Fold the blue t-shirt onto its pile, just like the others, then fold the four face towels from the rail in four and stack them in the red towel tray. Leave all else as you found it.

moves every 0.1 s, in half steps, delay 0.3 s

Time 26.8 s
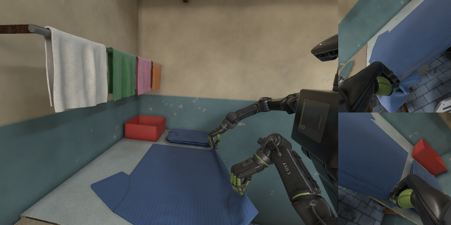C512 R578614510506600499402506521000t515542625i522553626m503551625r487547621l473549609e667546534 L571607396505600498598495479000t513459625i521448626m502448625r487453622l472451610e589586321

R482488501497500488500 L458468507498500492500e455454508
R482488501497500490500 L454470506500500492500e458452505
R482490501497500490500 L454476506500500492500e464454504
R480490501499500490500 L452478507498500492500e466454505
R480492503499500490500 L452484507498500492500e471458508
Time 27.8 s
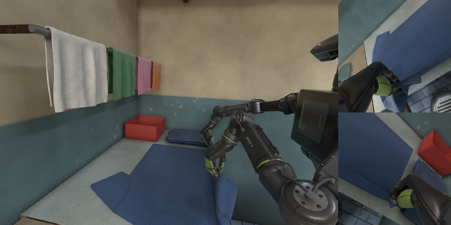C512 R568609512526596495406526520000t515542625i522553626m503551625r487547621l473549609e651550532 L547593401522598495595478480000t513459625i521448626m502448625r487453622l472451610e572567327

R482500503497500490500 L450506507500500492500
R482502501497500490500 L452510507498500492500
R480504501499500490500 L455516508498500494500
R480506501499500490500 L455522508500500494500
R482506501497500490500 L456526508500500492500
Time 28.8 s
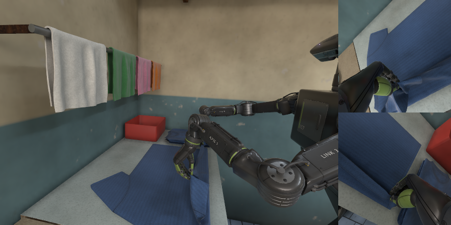C512 R557612514545589490413546519000t515542625i522553626m503551625r487547621l473549609e632553524 L521602406537593492590462480000t513459625i521448626m502448625r487453622l472451610e566563343

R490512501497500490500 L478540502500500494500
R492510500499500490500 L484536502500500494500
R494508500 L492530500499500496500
R498506499499500496500 L496520499499500498500
L499510498
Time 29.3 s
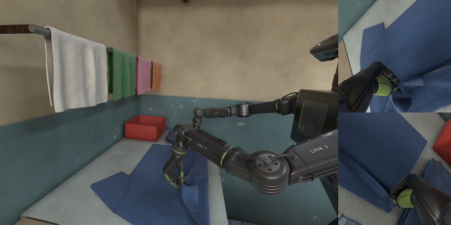C512 R553616515553584488418555518000t515542624i523553626m503551625r487547621l473549609e623554518 L513613407544589491587455482000t513459625i521448626m502448625r487453622l472451610e566563352

R501498498
hold
hold
hold
hold
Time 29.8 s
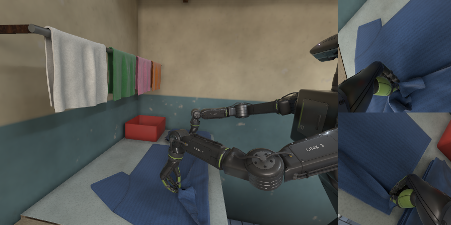C512 R552618515556582488420557517000t515543624i523553626m503551625r487547621l473549609e621554517 L512617408546588490586453482000t513459625i521448626m502448625r487453622l472451610e566563354

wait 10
R499496498501500502500t505533482i497481491m502492495r500501501l499501500 L499498498501500502500t506466482i498520491m503509495r500498500l500498500
R498498499502500506500t503515492i498494496m501501498r499509501l499505500 L498498499501500504500t504483492i499507496m502500498r499490501l499493501
R498498499502500508500t501492499i499509499m501512500r499516501l498519501 L496500499501500504500t502507499i500490500m501488500r500485500l499483501
R498498499502500508500t501481500i500515500m501516500r500518500l500520500 L496500499501500504500t501517500i500485499m500485500r499478501l499481500
R498498499502498508500t501478501i499515499m501516500 L498498499502500506500t502520501i500483500m501485500r501485500l500486499
R498498499502498508500t500486501i500509500m501508500r501508499l501507499 L498498499t500513501i500490500m501492500r501492499l501492499
R496498499502500508500t500496501i500502500 L498500499501500504500t500504500i500497500m500498500
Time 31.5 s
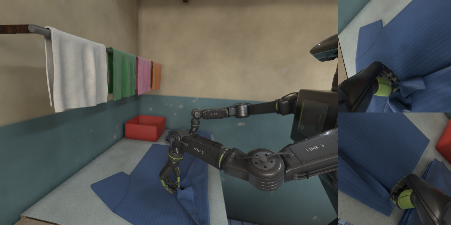C512 R551618515552584489417554518003t515541623i521559625m503559625r487559622l471561610e623555518 L511618408544589491587455482004t514460623i521442626m504441625r487441622l471440611e566564354

R496498499502500508500r500502500 L498498499502500506500r500500499
R498498499502500508500 L498500499502500506500i500501500
R498498499502500508500t500501500l501500500 L496498499501500504500
R498498499502500508500 L496498499501500504500
R498498499502500506500 L498498499501500504500
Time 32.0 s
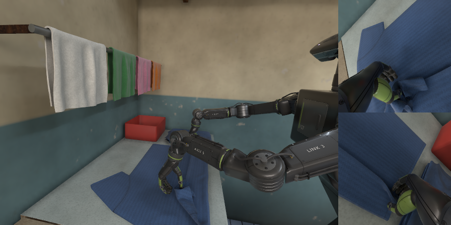C512 R550618516546588491414547518031t515523625i521570626m505570625r487570622l472572609e625555519 L509618408540591492589460481031t515476624i521430626m504431625r488430621l472428609e567564353

R499498498501500504500 L499500498501500504500
hold
hold
hold
R498494499501500502500t500497500i500503500m499502501r500503500l500503500 L503488497501500504500t500503500i500497500m500496500r500496500l500496500
